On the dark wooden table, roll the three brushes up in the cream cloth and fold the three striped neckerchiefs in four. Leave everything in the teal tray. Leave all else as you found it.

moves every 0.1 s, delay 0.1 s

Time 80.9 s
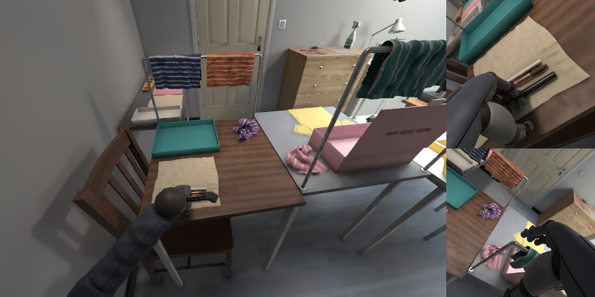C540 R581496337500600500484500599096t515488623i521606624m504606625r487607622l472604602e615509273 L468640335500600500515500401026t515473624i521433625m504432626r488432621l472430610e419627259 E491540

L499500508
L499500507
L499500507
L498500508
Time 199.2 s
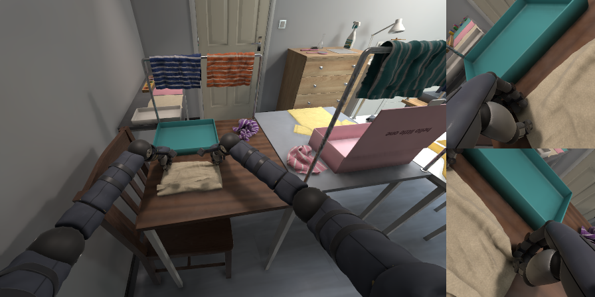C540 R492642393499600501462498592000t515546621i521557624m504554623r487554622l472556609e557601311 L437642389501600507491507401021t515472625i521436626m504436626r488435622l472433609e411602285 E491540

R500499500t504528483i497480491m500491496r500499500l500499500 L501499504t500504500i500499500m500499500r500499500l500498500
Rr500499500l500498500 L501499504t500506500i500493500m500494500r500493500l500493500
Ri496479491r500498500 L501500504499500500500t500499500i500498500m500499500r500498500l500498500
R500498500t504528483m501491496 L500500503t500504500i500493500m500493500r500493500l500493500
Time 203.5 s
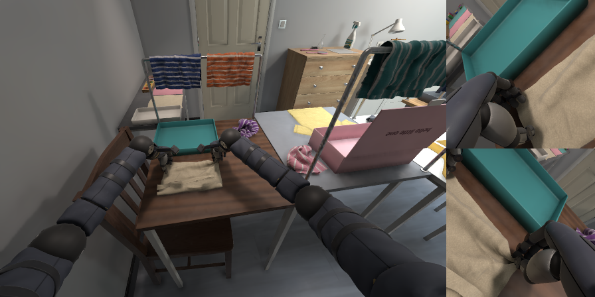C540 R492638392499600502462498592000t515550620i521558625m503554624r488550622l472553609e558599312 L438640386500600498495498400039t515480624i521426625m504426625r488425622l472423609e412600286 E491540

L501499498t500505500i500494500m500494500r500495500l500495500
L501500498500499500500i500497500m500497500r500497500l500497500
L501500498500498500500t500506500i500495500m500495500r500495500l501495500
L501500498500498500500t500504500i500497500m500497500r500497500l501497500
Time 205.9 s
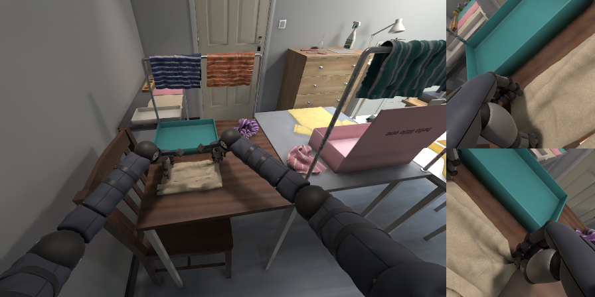C540 R492637392499600502462498592000t515550620i521558625m503554624r488550622l472553609e558599312 L440642383500600500505500400064t515489625i521412626m504409625r487410622l473409608e411603284 E491540

L500501497t501473495i499516499m500512499r500506500l500505501
Lt503462491i499523498m500514499
L500501498t502468489i500522496m500516498r500510500l500509500
L500501498t499521503i501493500m500500501r500503500l500503500
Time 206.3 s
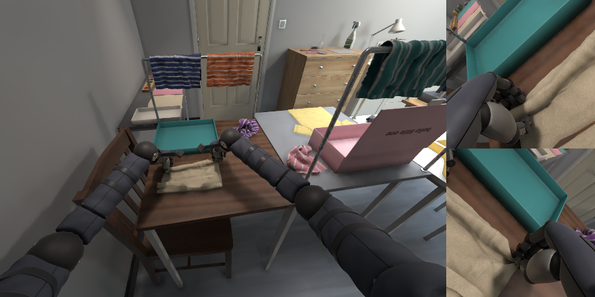C540 R492637392499600502462498592000t515550620i521558625m503554624r488550622l472553609e558599312 L440642382500600500505500400020t517460620i520430625m504421624r487416622l473414609e411604283 E491540

L500500497t497534506i501482501m500493501r500498500l500498500
Lt498533506i500482502
Li500490500
Li500495500
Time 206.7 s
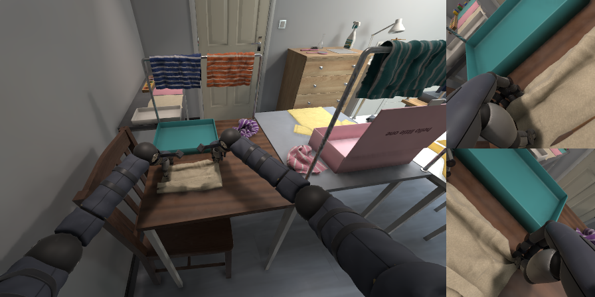C540 R492637392499600502462498592000t515550620i521558625m503554624r488550622l472553609e558599312 L440642381500600500505500400055t515487624i521417625m504417625r487416622l473414609e410604283 E491540

hold
L500500499
hold
Li500500501
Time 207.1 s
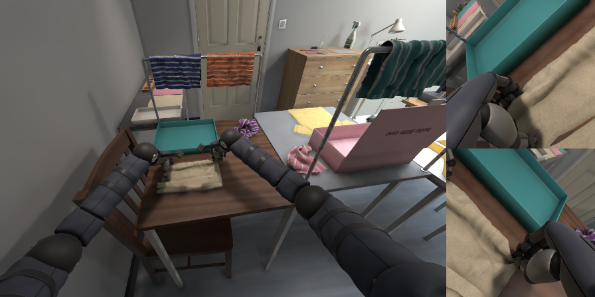C540 R492637392499600502462498592000t515550620i521558625m503554624r488550622l472553609e558599312 L440642381500600500505500400060t515490624i521413625m504417625r487416622l473414609e410604282 E491540

Li500501500
Li500502500
Li500502500
Li500502500
Li500503500
hold
hold
hold
Li500502500
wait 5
Li500500501
hold
hold
hold
hold
Li500499499
hold
hold
Li500499500
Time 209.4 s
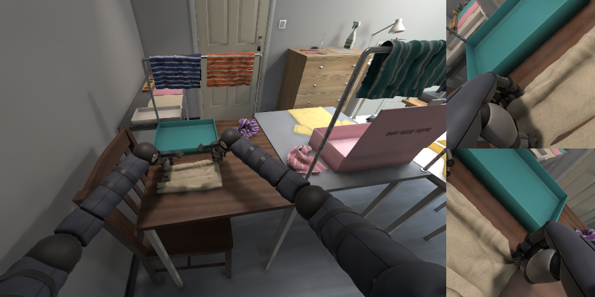C540 R492637392499600502462498592000t515550620i521558625m503554624r488550622l472553609e558599312 L440642381500600500505500400058t515490624i521417625m504417625r487416622l473414609e410604282 E491540

hold
L500500501499500500500
L500499501497500500500t500498500i500501500m500501500r500501500
L500499501497500500500t500492500i500504500m500502500r500506500l500506500
L500500502498500500500t501481498i500510499m500505499
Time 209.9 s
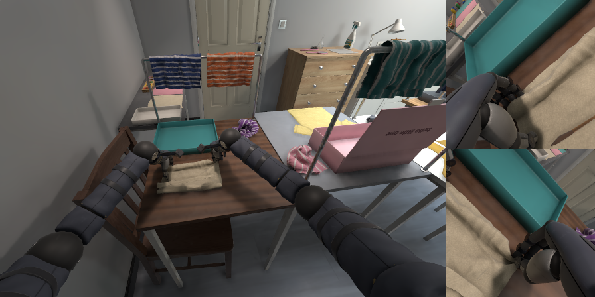C540 R492637392499600502462498592000t515550620i521558625m503554624r488550622l472553609e558599312 L440642381500600497505497400057t515489624i521417625m504417625r487416622l473414609e411604283 E491540

L500500503t500498500i500502500m500501500r500506499l500505500
L500500503t501488499i500508500m500505500r500505499l500505500
L500500503t499505501i500501501m500503501r500502500l500502500
L500500503499500500500t500494500i500503500m500502500r500503500l500503500
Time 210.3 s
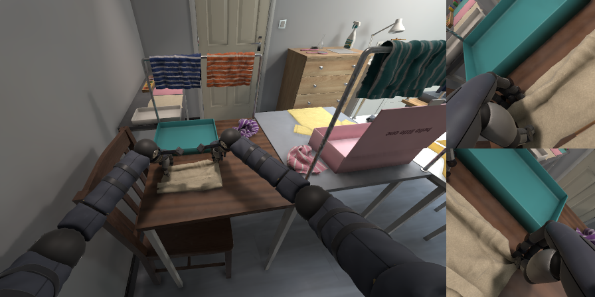C540 R492637392499600502462498592000t515550620i521558625m503554624r488550622l472553609e558599312 L440642382500600496505496400039t516477624i521425625m504421625r487424621l473422610e412602285 E491540

L500500503t501485497i500509499m500504500r500504500l500504500
L500500503t500499500i500502500m500501500
L500500503t500492498i500507499m500505499r500505500l500505500
L500500503t499508502i500499501m500503501r500502500l500502500
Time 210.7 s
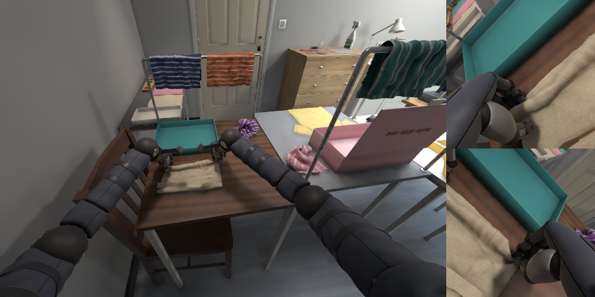C540 R492637392499600502462498592000t515550620i521558625m503554624r488550622l472553609e558599312 L440642383500600495505495400028t516471623i521430625m504425625r487428621l472426610e413602286 E491540

L500500503t499503501i500501500m500504500r500502500l500502500
L500500503i500500501m500504501r500502500l500502500
L500500503t500499500i500503500m500505500r500504500l500504500
L500500503t500497500i500503500m500505500r500504500
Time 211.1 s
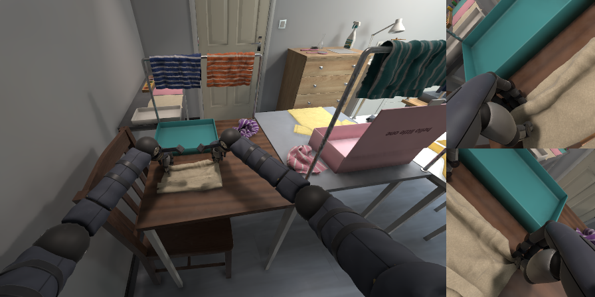C540 R492637392499600502462498592000t515550620i521558625m503554624r488550622l472553609e558599312 L440642384500600496505496400028t515474624i521432625m504429625r487431621l472429610e414601287 E491540

L500501502501500500500t500496500i500504500m500506500r500504500l500504500
L500501502t500499500i500501500m500501500r500504500l500504500
L499500502501500500500t501489497i500506498m500503498r500505500l500506500
L500500503501500500500t503474490i499514495m500507497r500505500
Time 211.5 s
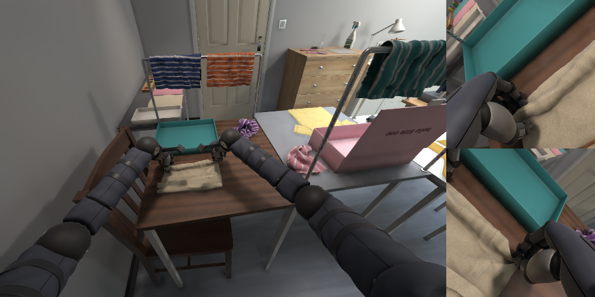C540 R492637392499600502462498592000t515550620i521558625m503554624r488550622l472553609e558599312 L440642386500600496505496400020t515471624i521436625m504435625r488436621l472434610e414601287 E491540

L500500503t505462482i499520492m501512496
L500500502501500500500t504472485l500502500
L500499501t504478488i500516494m500506498r500502500l500502500
L500499500501500500500t504478488i500519493m500505499r500503500l500503500
